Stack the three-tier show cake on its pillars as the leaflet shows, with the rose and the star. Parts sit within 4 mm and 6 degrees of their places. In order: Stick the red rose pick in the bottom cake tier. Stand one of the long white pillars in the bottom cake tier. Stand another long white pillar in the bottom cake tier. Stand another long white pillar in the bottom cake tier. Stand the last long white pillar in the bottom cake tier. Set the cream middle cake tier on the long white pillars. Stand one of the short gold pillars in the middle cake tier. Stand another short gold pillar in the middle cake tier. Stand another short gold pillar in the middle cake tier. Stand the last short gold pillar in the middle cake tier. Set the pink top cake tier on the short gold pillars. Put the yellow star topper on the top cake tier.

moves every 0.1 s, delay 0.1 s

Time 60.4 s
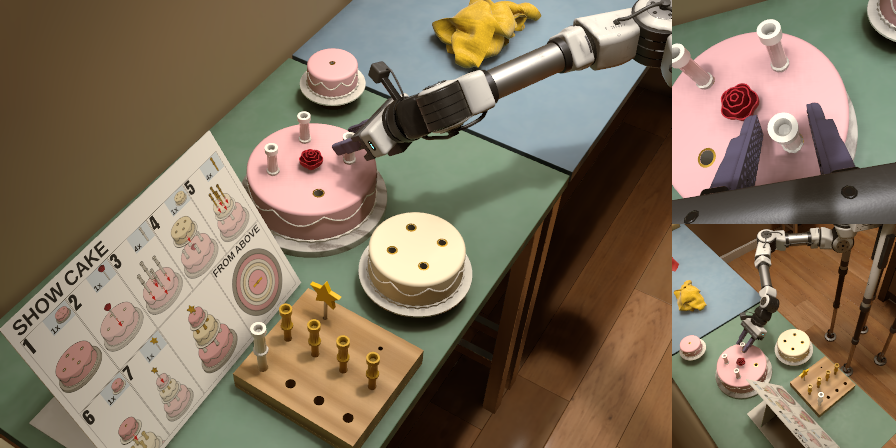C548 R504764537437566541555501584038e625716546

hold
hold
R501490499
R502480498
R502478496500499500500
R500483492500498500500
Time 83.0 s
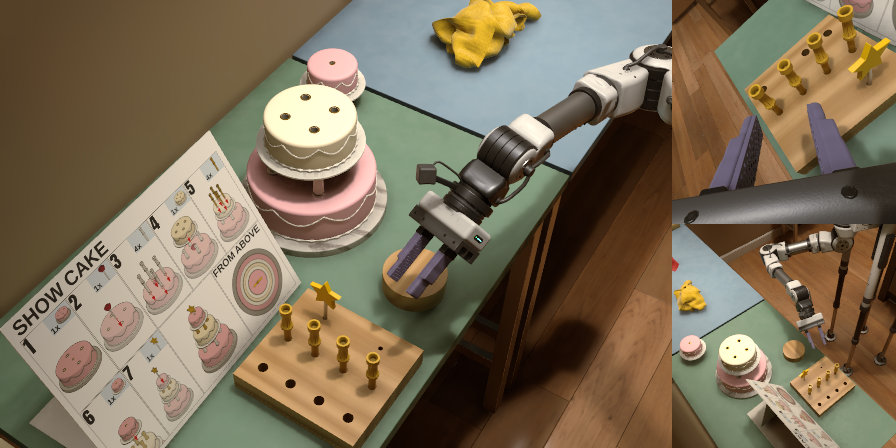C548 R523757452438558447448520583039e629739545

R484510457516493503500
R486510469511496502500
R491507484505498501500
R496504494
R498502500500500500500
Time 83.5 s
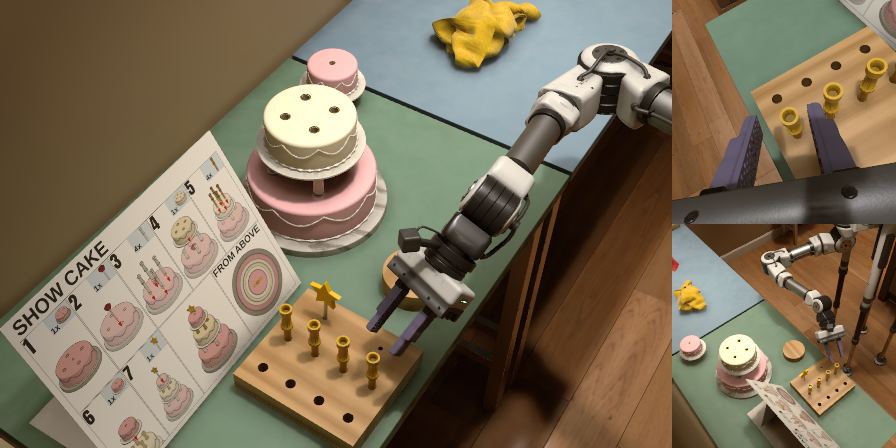C548 R517762434440566454440500580039e605731534

hold
R500500500
hold
R500501499
R496510497
R492520494
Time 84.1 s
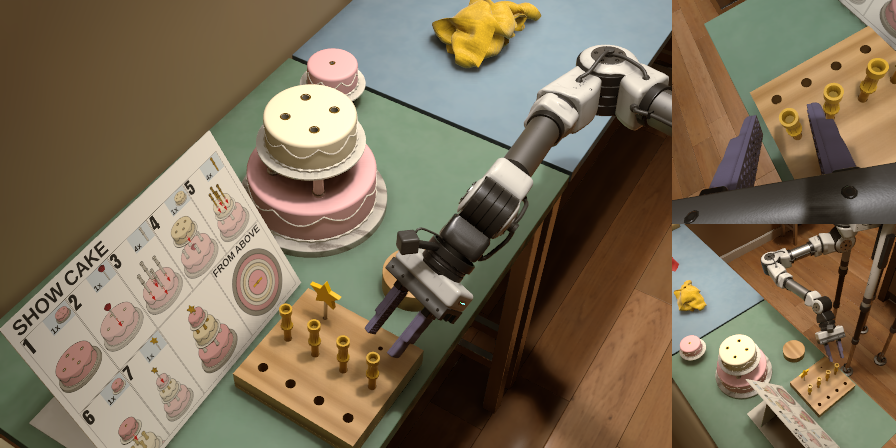C548 R516763434440566455440500580039e604732533

R490524493
R491521494500500500474
R495512497
R498505499
hold
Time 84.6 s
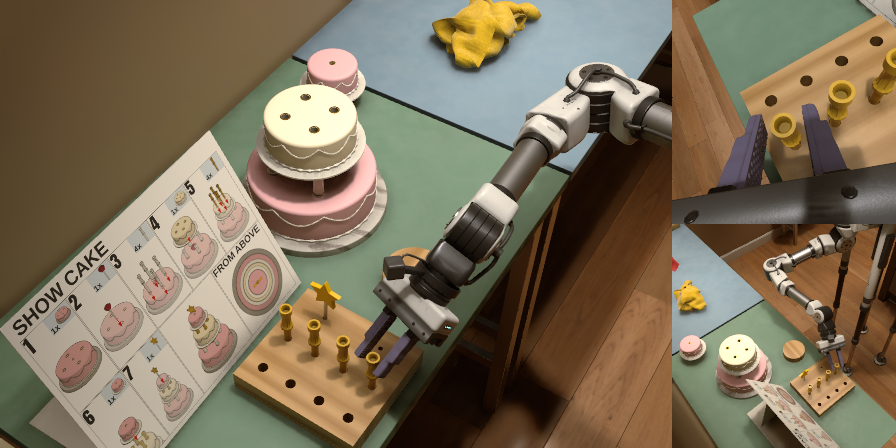C548 R512772431440566455440500580024e602736530

hold
hold
R500500500500500500495
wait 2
R500488500
R500477501
R500474504500501500500
R499476509500503500500
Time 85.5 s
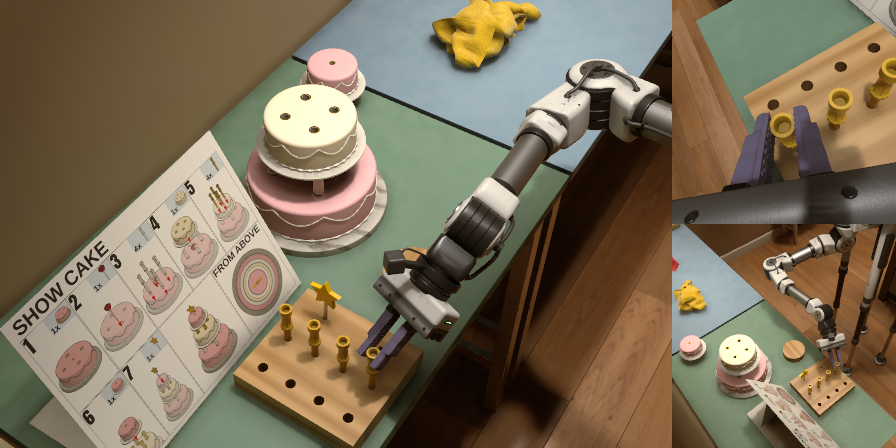C548 R512767431440566455440500580017e602734531

R497472522500507500500e507482508
R495467536500512500500e513477513
R494461547500515500500
R494459553500517500500
R493460557500517500500
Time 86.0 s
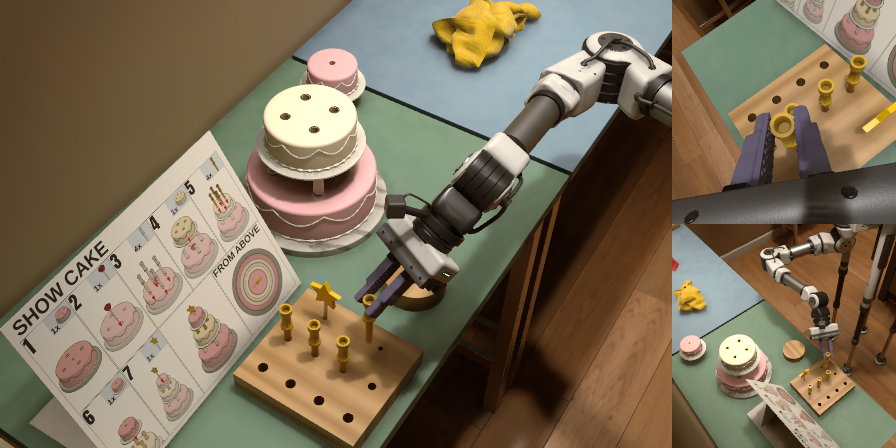C548 R510748448432566466456500590017e609722537

R492463558500517500500
R490465560500517500500
R489468561500516500500
R487471562500515500500
R486473563500514500500
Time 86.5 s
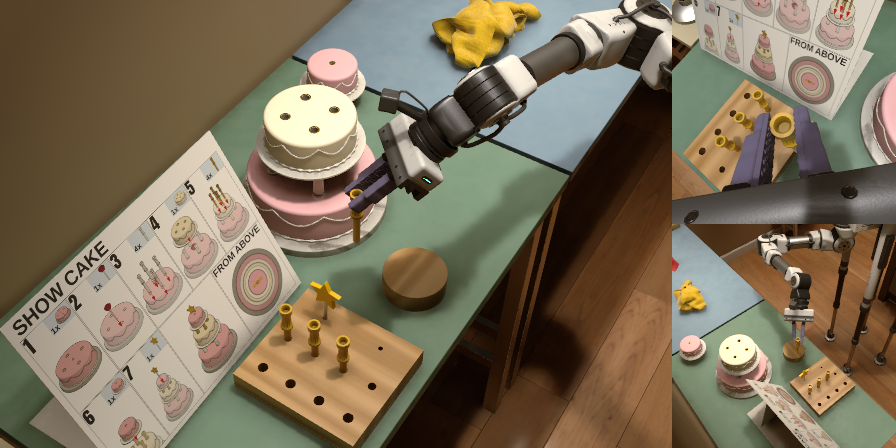C548 R506731476426566486482501598017e617714542

R485476564500513500500
R484480565500513500500
R483483565500512501500
R482486565500511501500
R482490565501511500500
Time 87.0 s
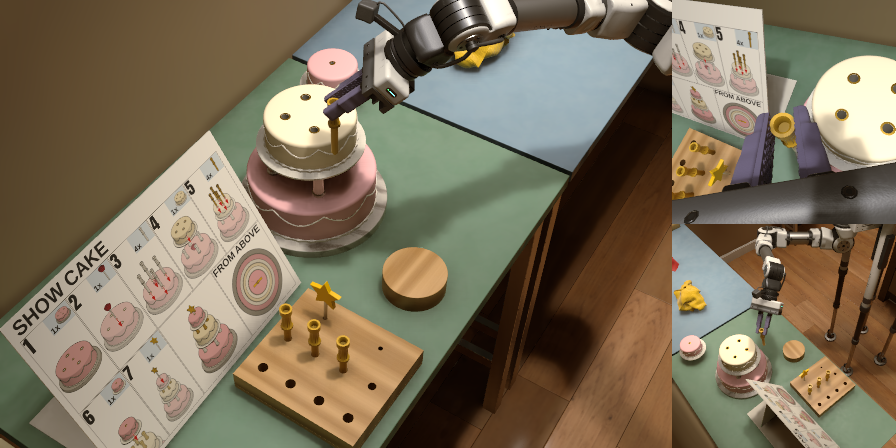C548 R497718513424565504508502600017e621708543

R482494562501510500500
R485503549501508500500
R490510535500506500500
R494510518
R498506506
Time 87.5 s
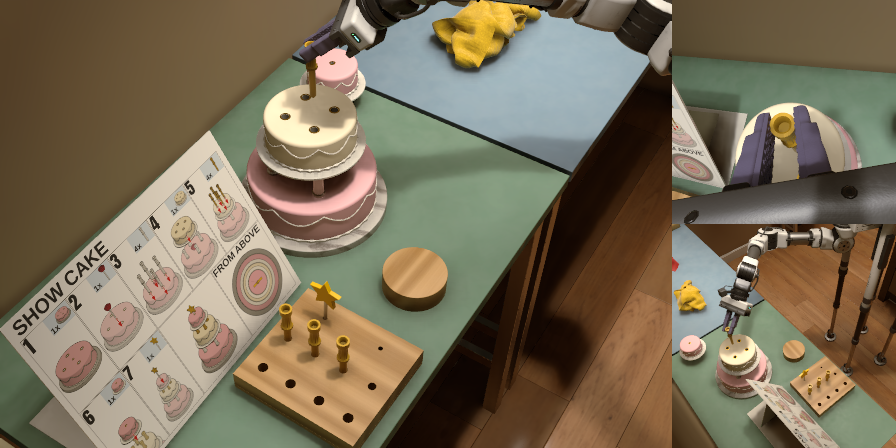C548 R489718539426566515522502598017e618708542

R500503500
hold
hold
hold
R495503504
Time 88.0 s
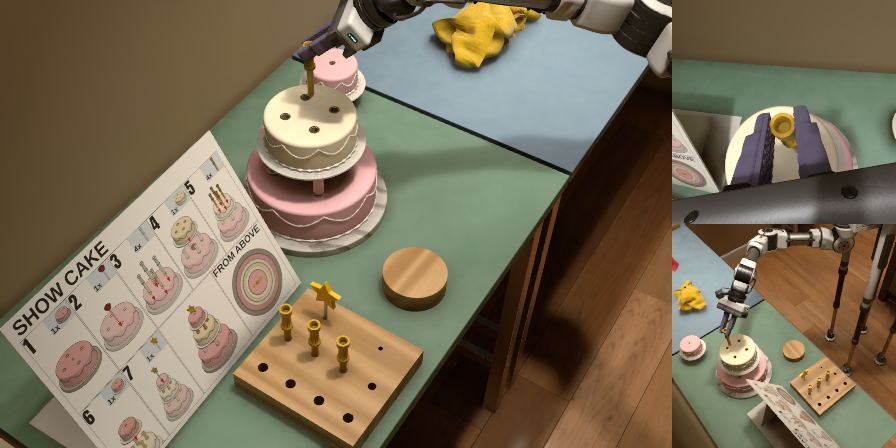C548 R489719540426566516522502598017e618708542

R492505508
R493505507
R498503503500501501500
R500507500
R501514500
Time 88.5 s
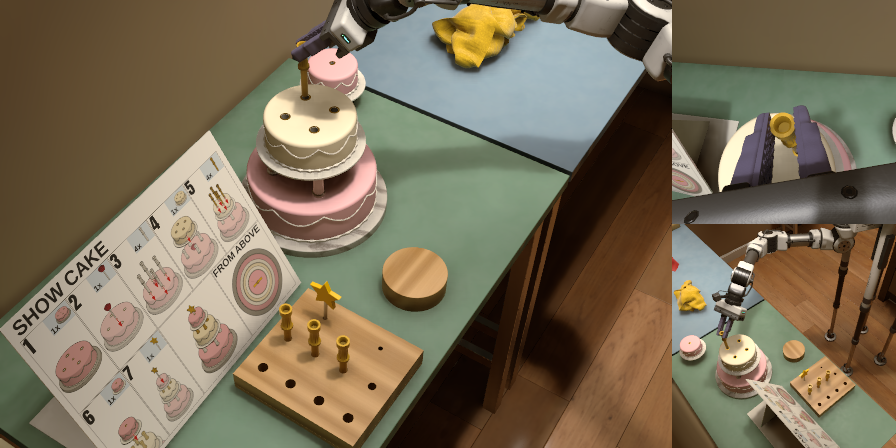C548 R486722542426565516523502597017e616710541

R500521500
R500525500
R500527499
R500525500
R500517500
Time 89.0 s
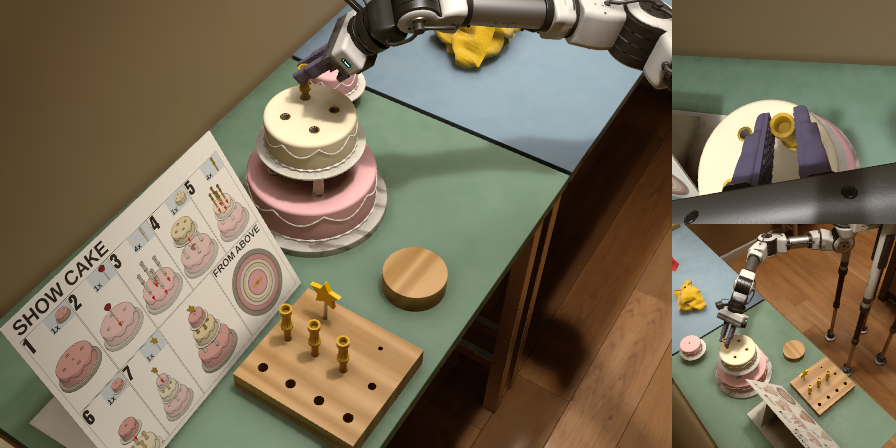C548 R486735542426565516523502597017e618716543

R500508500500500500517
R501502500
hold
R500502500
hold
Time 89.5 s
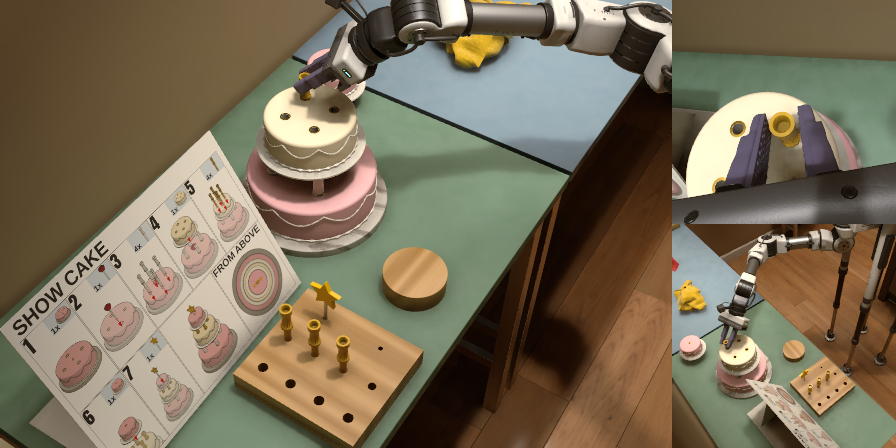C548 R487737542426565516523502597031e618717543

hold
hold
hold
hold
hold
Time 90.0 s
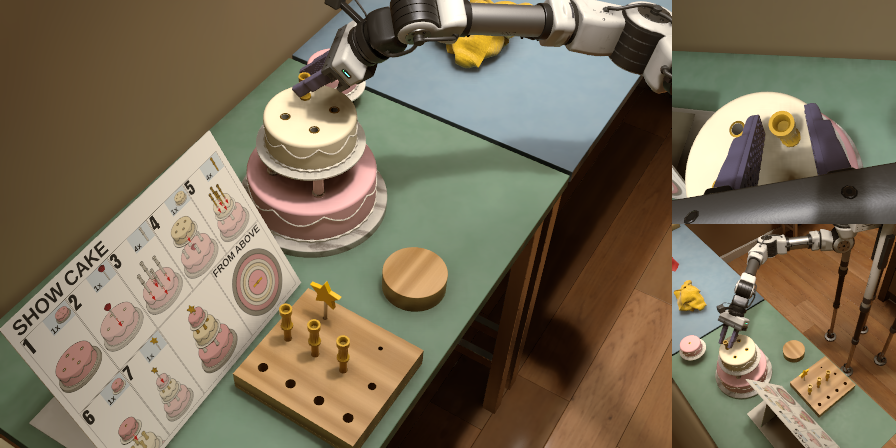C548 R486737542426565516523502597034e618718543

hold
hold
hold
R501489499
R503479499
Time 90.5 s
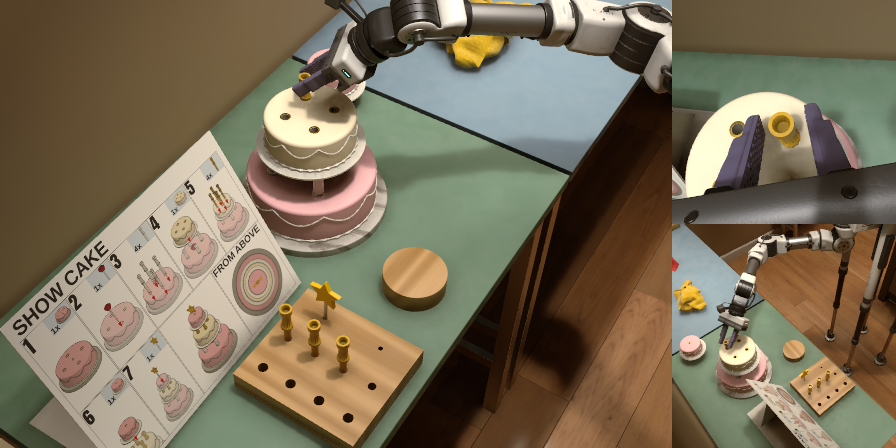C548 R487736542426565516523502597034e618717543

R504478496
R504485492500499499500
R506491479
R509495465500498500500
R512499451501497500500
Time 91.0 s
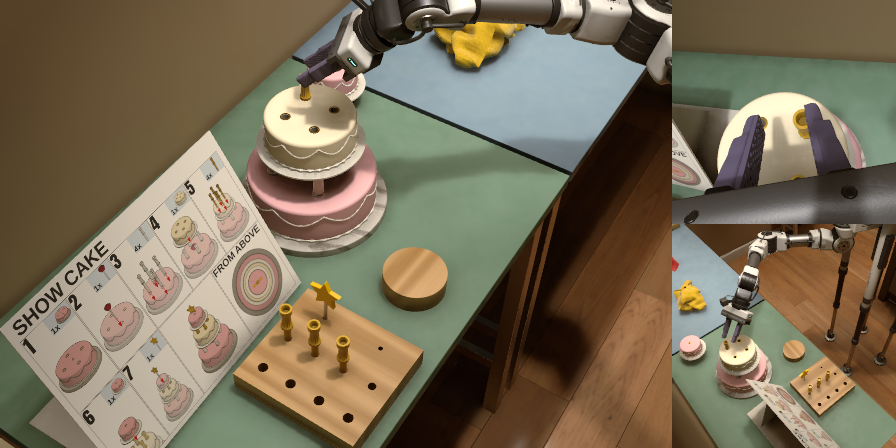C548 R490728533426565515521502598034e619712543

R514503443500497500500
R514506439500497500500
R514509439500497500504
R513512438500496500500
R513515439500497499500
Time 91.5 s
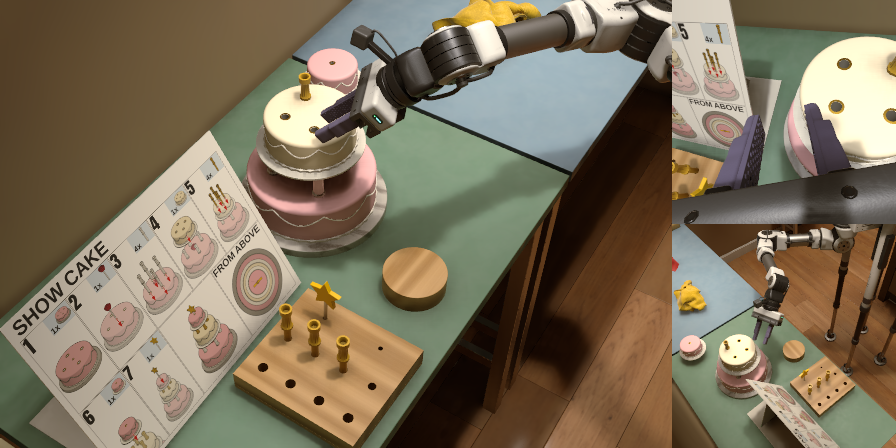C548 R498732502425565511516501599039e618712542

R512518440500497499500
R511520441500497500500
R510524441500497500500
R509526442500497499500
R508529443500497499500
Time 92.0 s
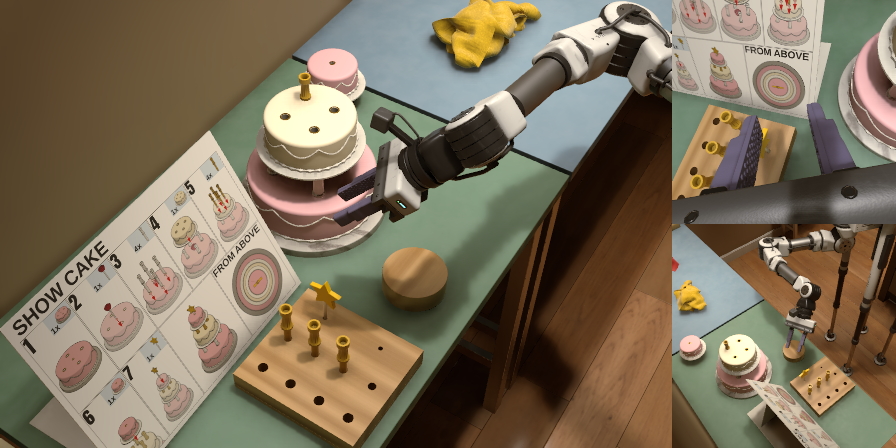C548 R503742474425565508511501599038e609714537

R508530445500497500500
R508531446500497500500
R507530449500497500500
R504526458
R501521470501499500500
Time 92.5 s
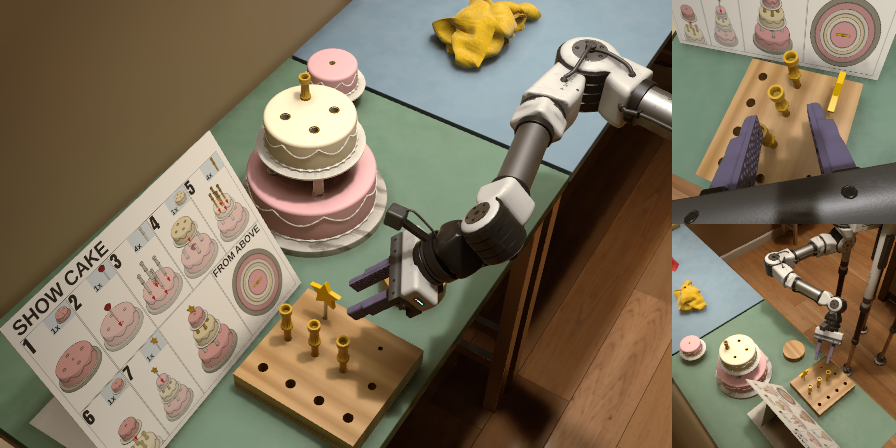C548 R507759444424565504506500600038e591722523

R499513484
R499506493500499500500
R499501499
hold
hold
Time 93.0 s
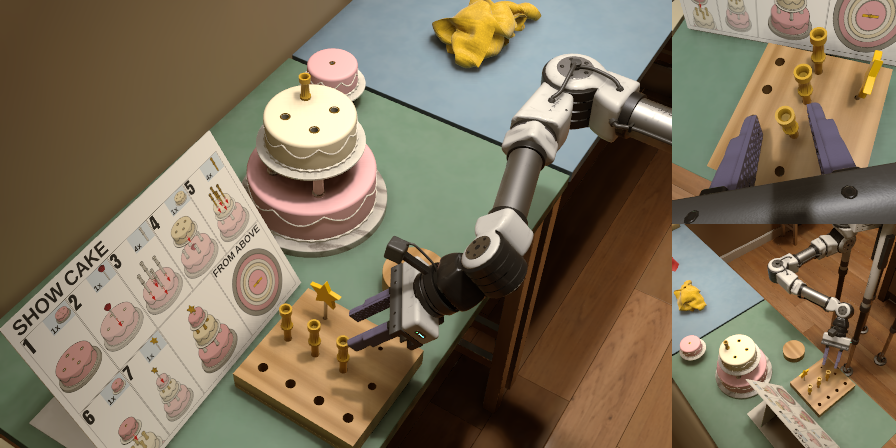C548 R507762440424565504505500600038e589724520

hold
R494509500
R489519499
R487523499
R489519500500500500474
R494511501
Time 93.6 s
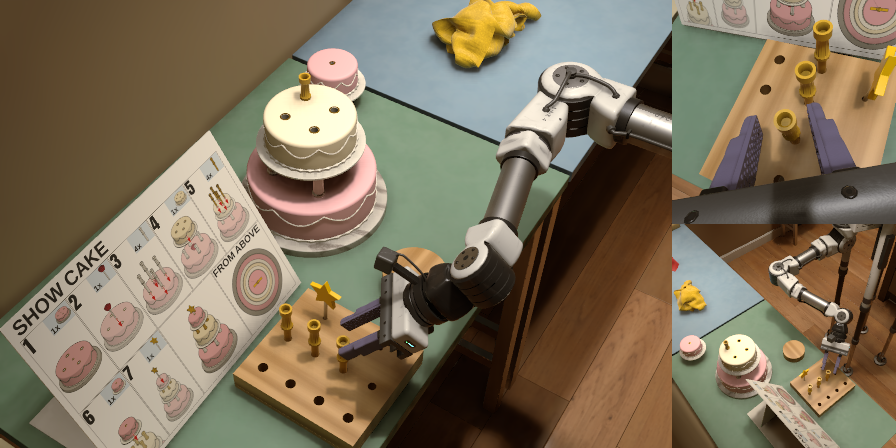C548 R502769439424565504505500600038e588729518

R498505500
hold
hold
hold
hold
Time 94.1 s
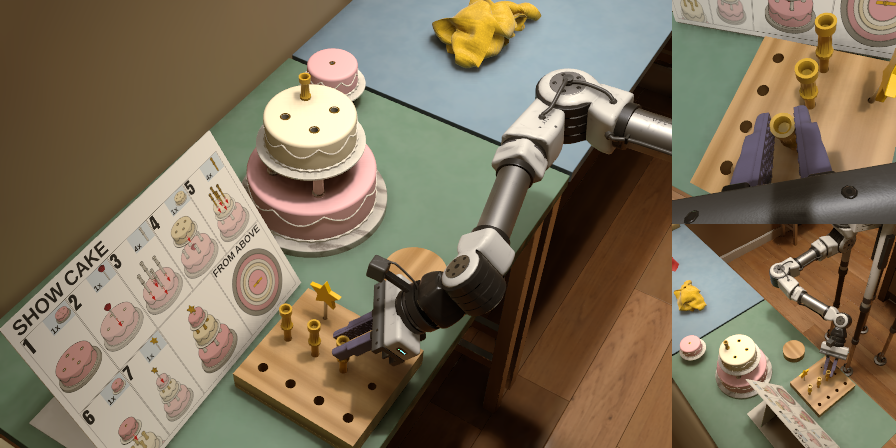C548 R501771439424565504505500600018e587729517

hold
R500488500e499489500
R500474501
R499459506
R496451515500501499500
R492449528500502500500
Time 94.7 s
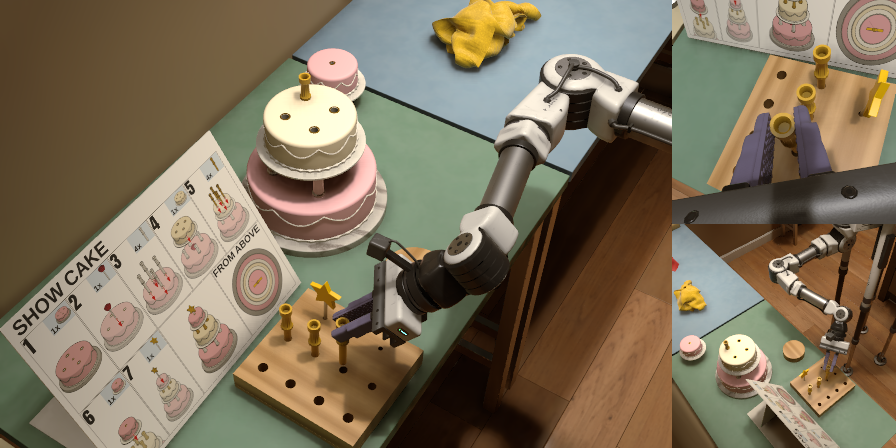C548 R501756442425566504506500600018e588720519

R490453539500502500500
R488458546500503500500
R487462550500503500500
R486466553500503500500
R486469555500503500500
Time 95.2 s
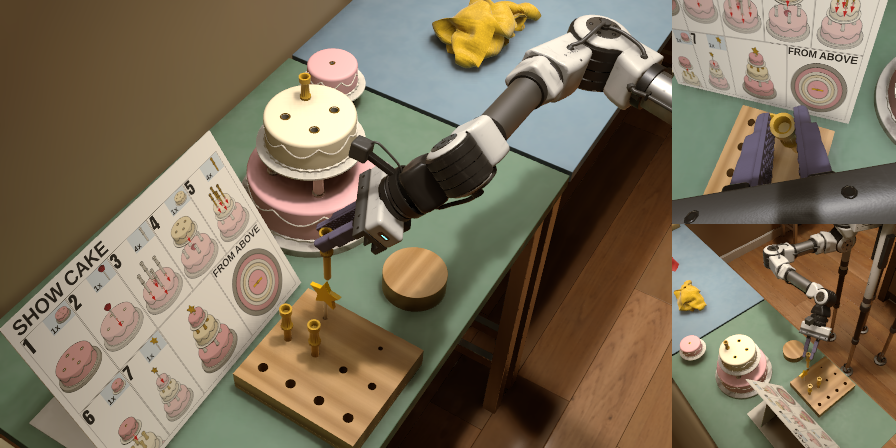C548 R494734466425566508510500599018e598711528

R486472556500503501500
R486474557500504501500
R486477559500504500500
R486480560500503500500
R486483560500503500500
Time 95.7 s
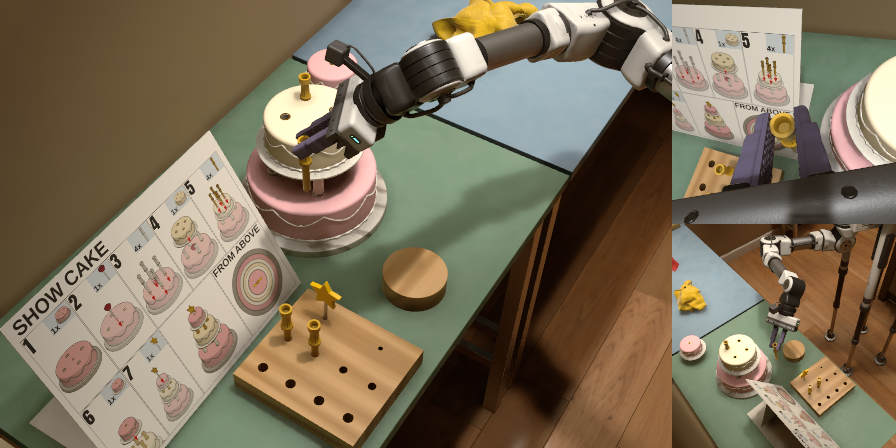C548 R487721496426566512516500599018e605707534

R486485561500504500500
R486489560500504501500
R487494558500503501500
R490503547500502500500
R493509533501502500500
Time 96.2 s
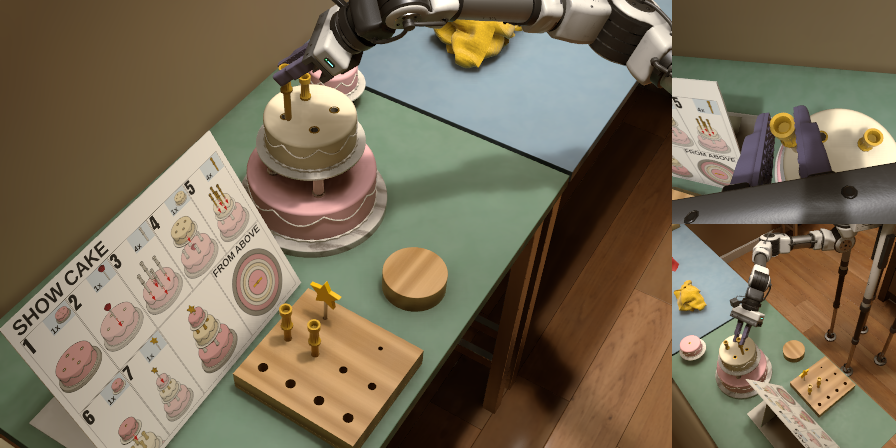C548 R480716524426566515521501598018e607706535

R496509516
R499505505
hold
R500501500
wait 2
R500504499
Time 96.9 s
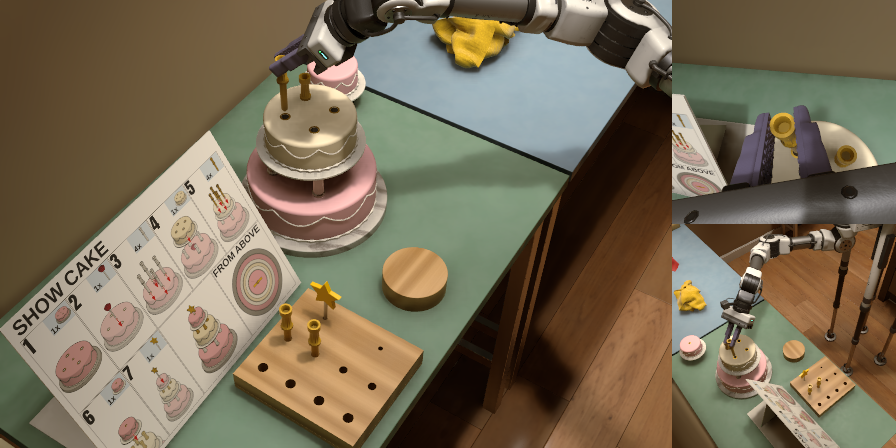C548 R479719531426566517522500597018e607708535

R500508498
R500513499
R500516500
R500521500
R500525499
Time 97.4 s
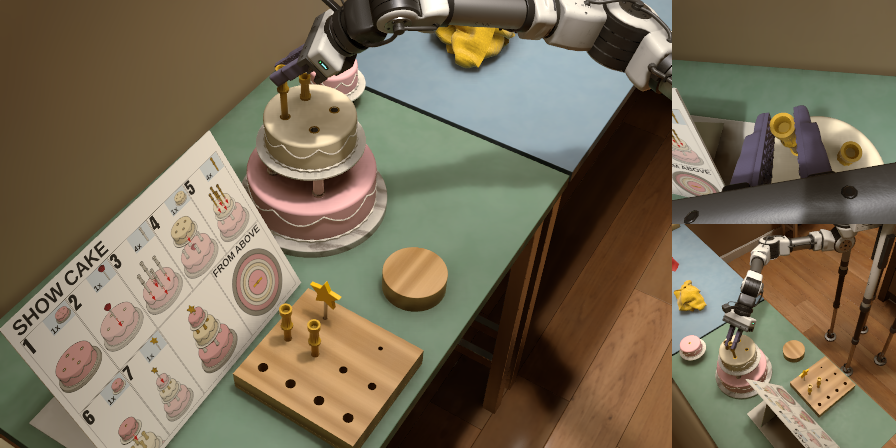C548 R479725530426566517522500597018e608712536

R500527499
R501525499
R501517500499500500500
R500508500499500500517
hold
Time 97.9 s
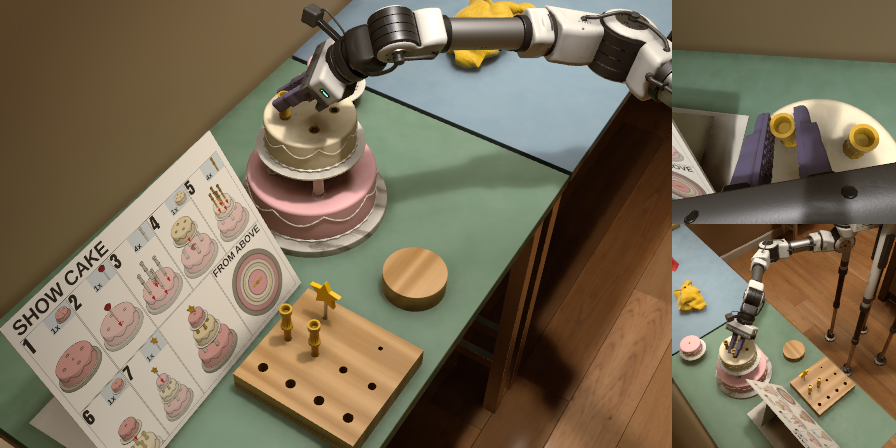C548 R479737530426566517523501597018e609718538

R500502500
hold
hold
hold
hold
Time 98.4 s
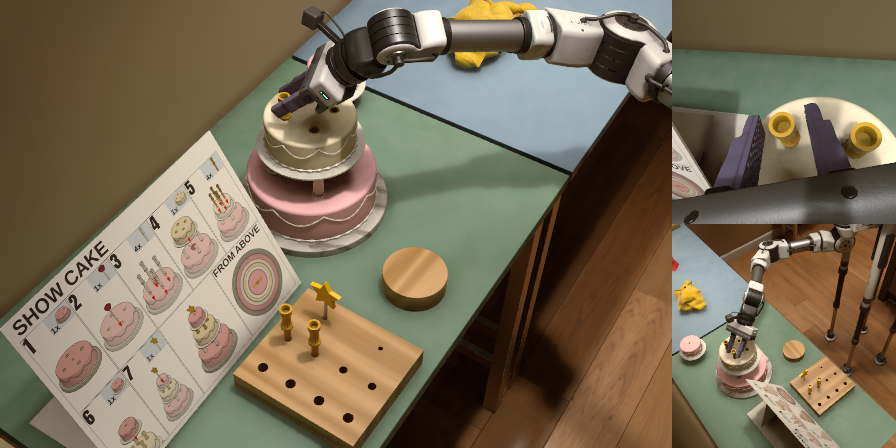C548 R479737530427566516523501597035e609718538

hold
hold
hold
hold
R502488499
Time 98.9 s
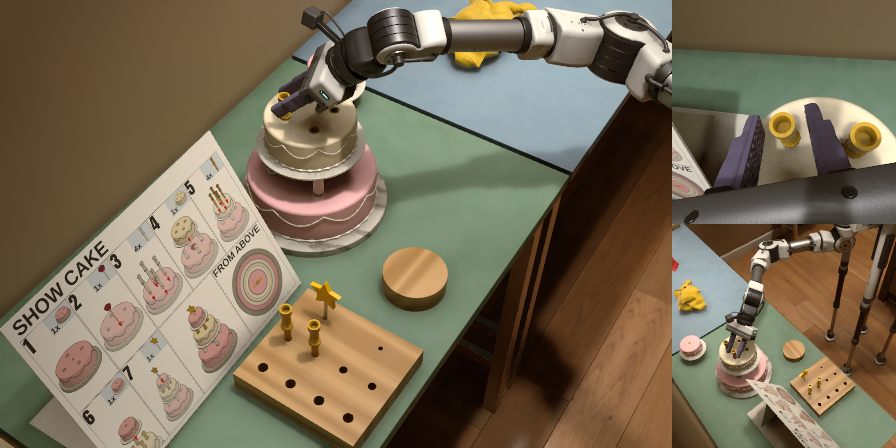C548 R479737530427566516523501597035e609718538

R503478498
R505477495
R506485489500499500500
R509493473500498500500
R513500457500497500500
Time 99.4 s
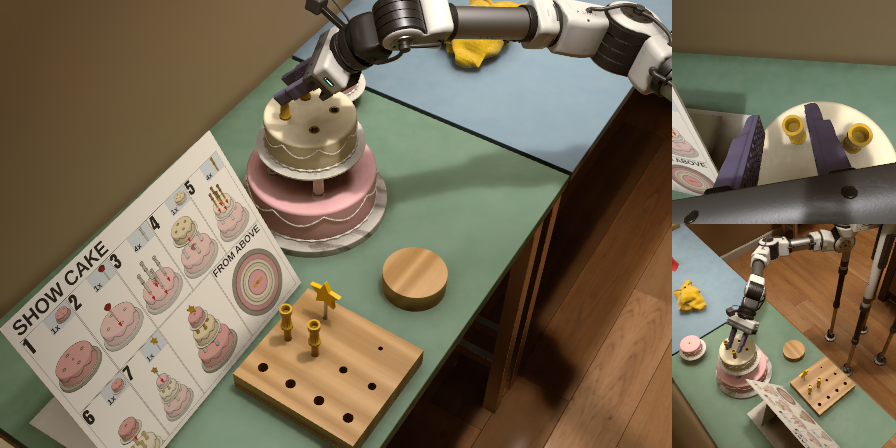C548 R481729528426566516522501598035e610714538

R516506444500497500500
R516510438500496500504
R515516436500496500500
R514520436500496499500
R513524437500496499500
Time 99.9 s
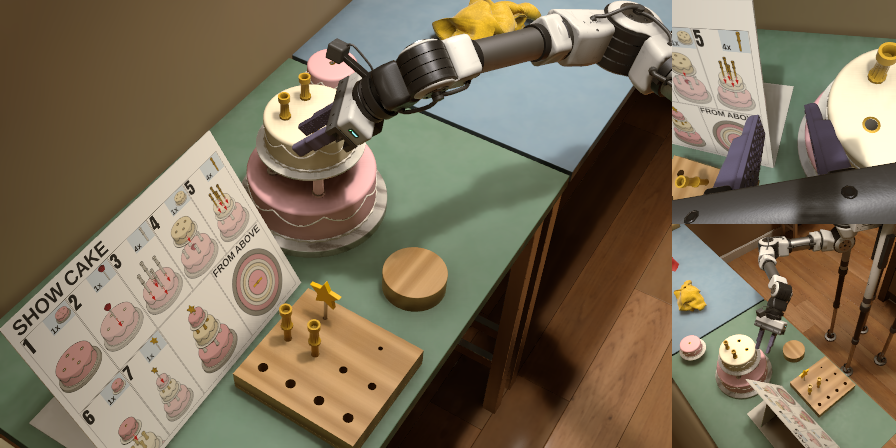C548 R490734496425565511516500599039e608715537

R512527438500496500500
R511531440500496500500
R509532441500496500500
R507533442500497500500
R506534445500497500500
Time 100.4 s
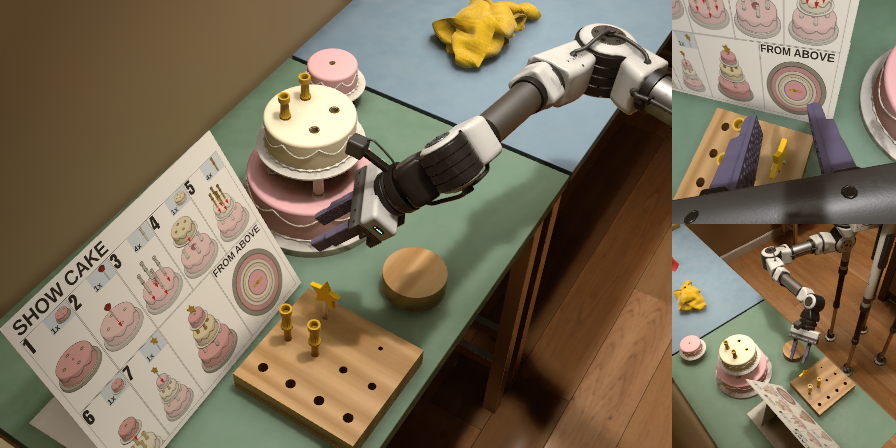C548 R495747467425565507509500600039e599720530

R504530455500497500500
R501524467
R499514482500499500500
R498507493
hold
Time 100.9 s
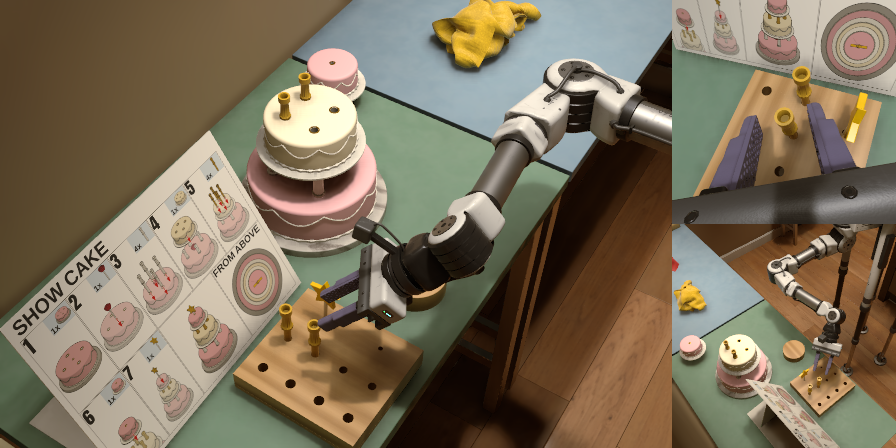C548 R497761446424565504506500600039e590727520

hold
hold
hold
R495510500
R489519501e496506494
R487523501
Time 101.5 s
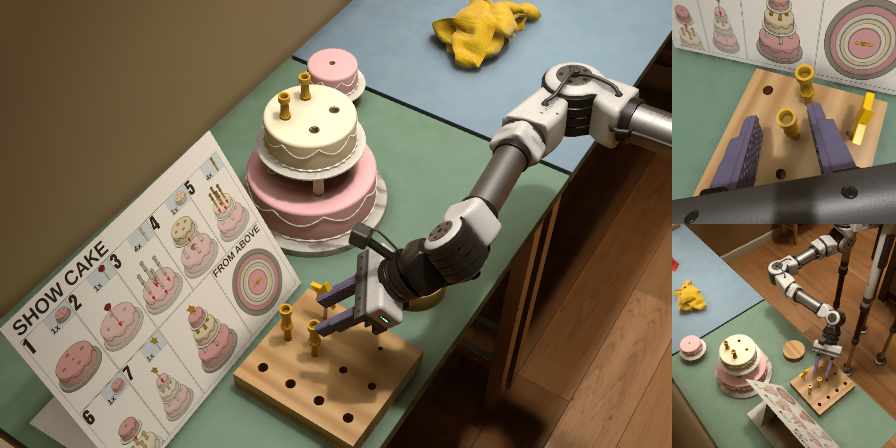C548 R495765446425565504505500600039e589728520

R489519500500500500474
R494512500
R498505500
R500501500
hold
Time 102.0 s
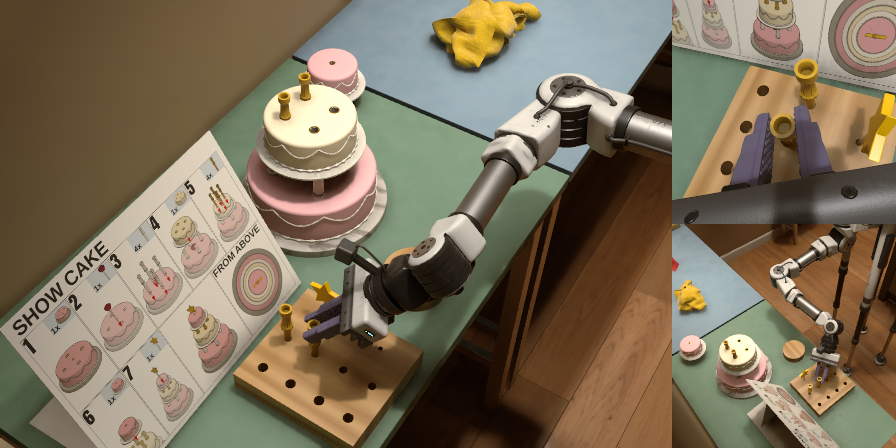C548 R491771446424565504506500600018e588732518

hold
R500500500500500500494
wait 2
R500488500
R500476501
R500470504
R498469507
R496462516500502500500
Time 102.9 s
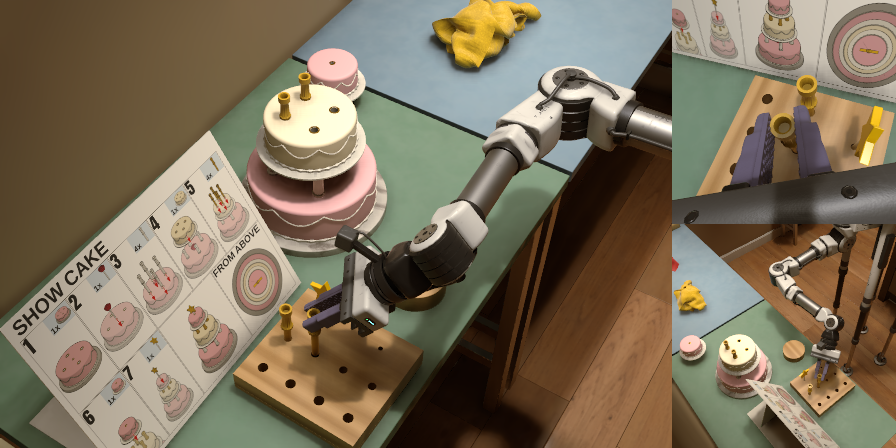C548 R491763447424565504506500600018e588728518

R495453526500504500500
R495448534500504500500
R496449541500504500500e514470514
R498454547500504500500e519475518
R502459552500503500500
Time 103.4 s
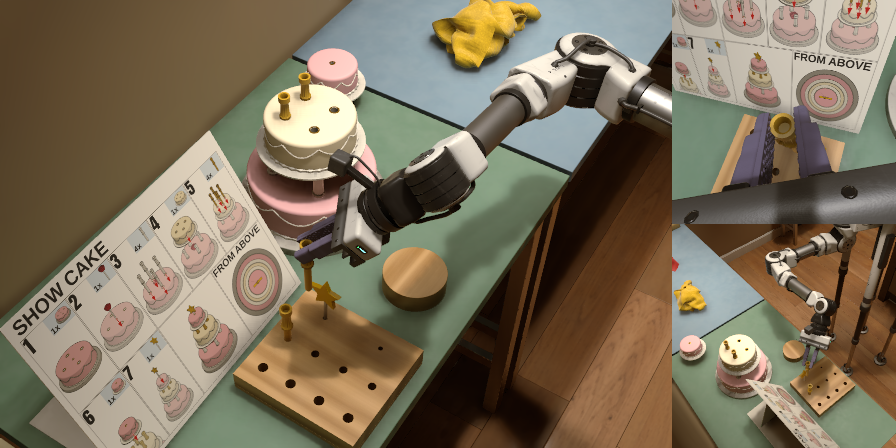C548 R489737464425565509512500599018e594713526

R504465557500503500500
R506471560500504500500
R507476562
R509481563500503500500
R510485564500503500500
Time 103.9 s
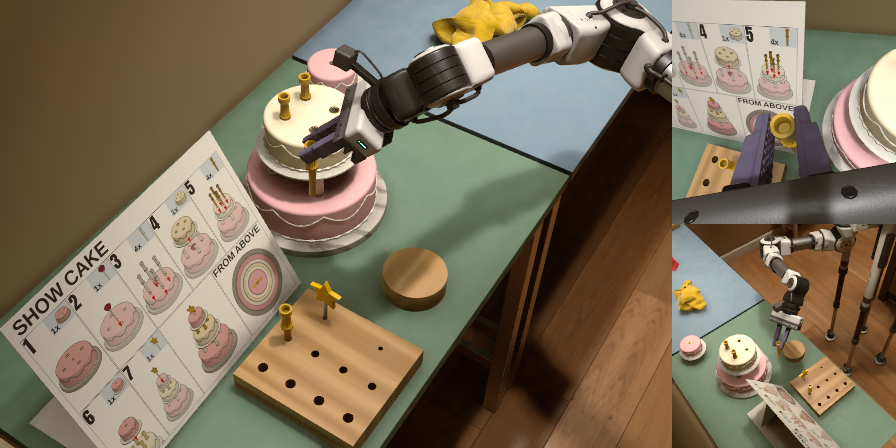C548 R492721495426566513517500599018e609708537

R511487564500503500500
R511491564500503500500
R511495561
R509503549500502500500
R506510535
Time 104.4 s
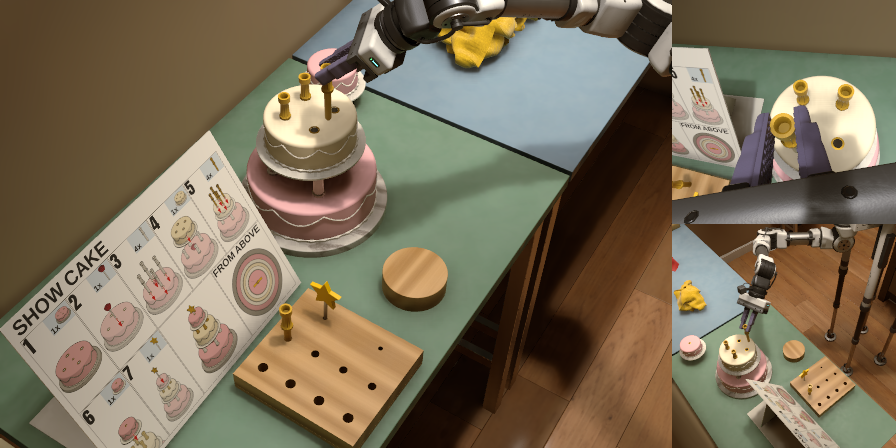C548 R496716525426566515521501598018e620709543

R502510518500501500500
R501506506
hold
hold
hold
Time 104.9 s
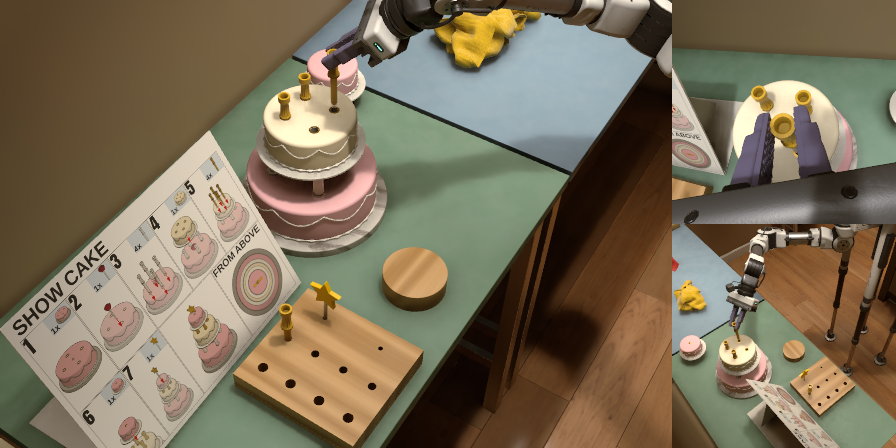C548 R498719534427566517523501597018e624712545

R500505500
R500509500
R500513501
R500516500
R500521500
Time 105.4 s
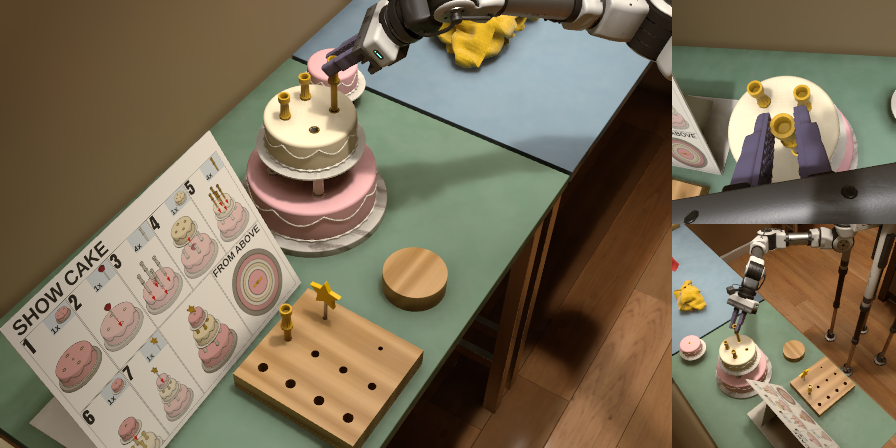C548 R498724535427566517523501597018e625715546

R500525500
R500527500
R500525499
R500517499
R500508500500500500517
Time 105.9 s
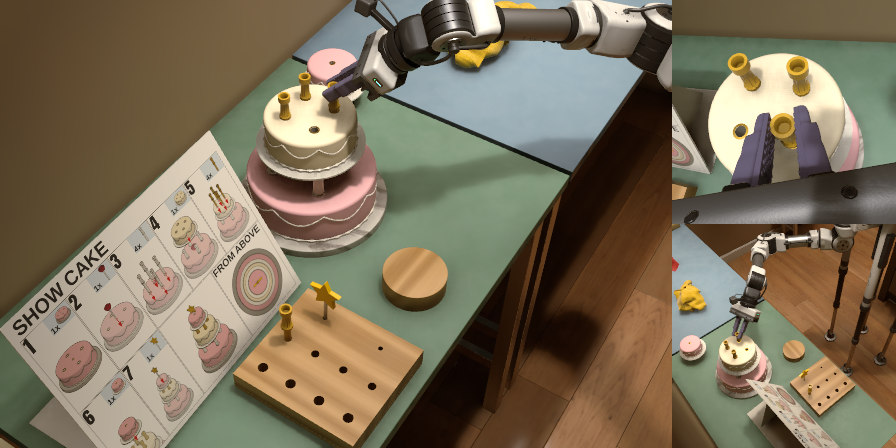C548 R498736535427566517523500597018e626721546

hold
hold
hold
R500501500
hold
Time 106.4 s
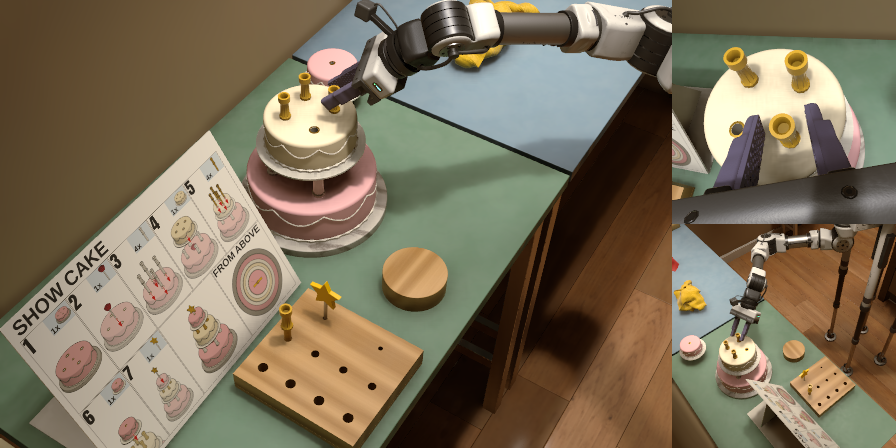C548 R498737535427566517523500597035e626722546

hold
hold
R502488499
R503478498
R504476495
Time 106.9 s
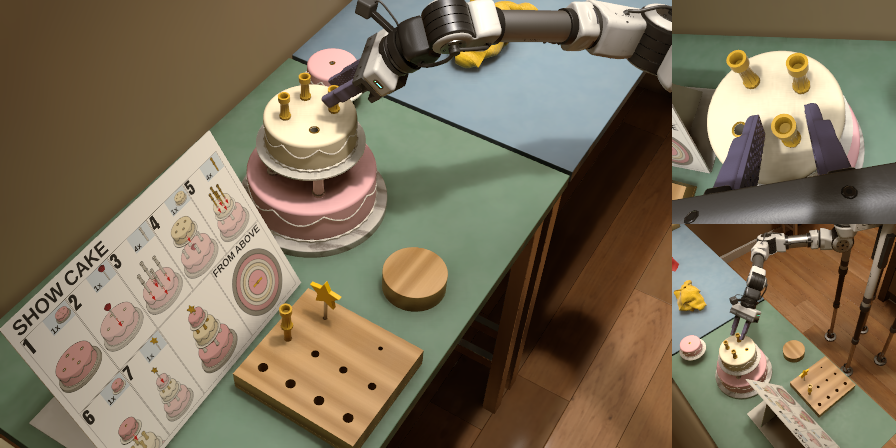C548 R499733534427566517523500597035e626719546

R503483488500499500500
R502490471500498500500
R501495455500497500500
R500501442500496500500
R498508437500496500504
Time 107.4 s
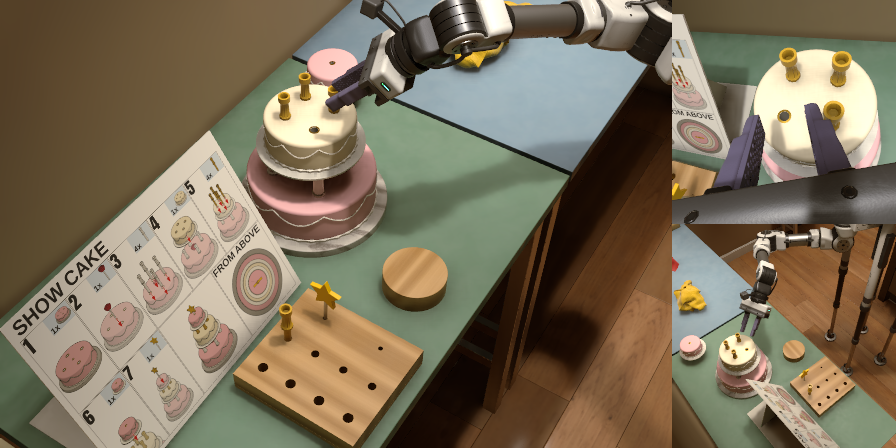C548 R500728516426566514519501598035e622716545

R495515435500496500500
R493520436500496500500
R491525438500496500500
R490529440500496500500
R488533442500496500500
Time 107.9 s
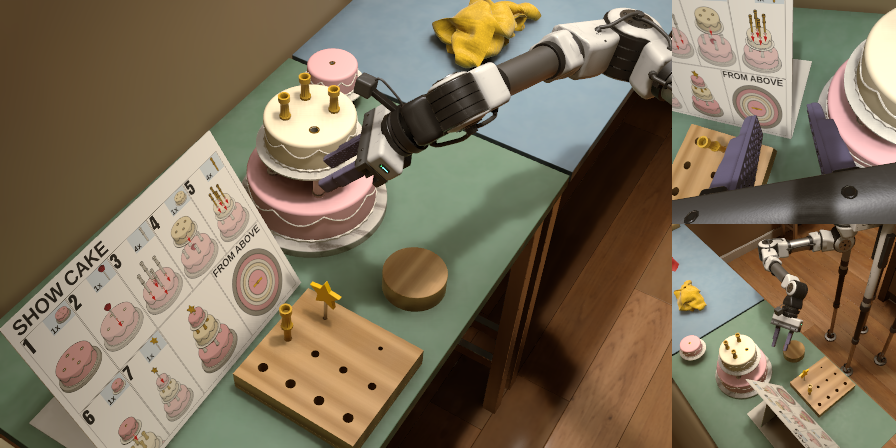C548 R497737486425566509512500599039e611717539

R486535444500496500500
R485537447500497500500
R485537452500497500500
R485533462500497500500
R486525473
